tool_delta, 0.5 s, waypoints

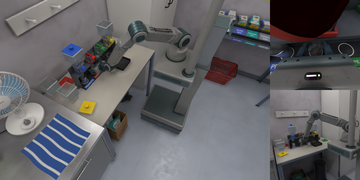R -352 895 895, -76 50 41, 47 -1 89, 54. Base. Camera 940, 0 80 60, 100 0 0

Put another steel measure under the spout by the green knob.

R498500492500501500518 B500500500
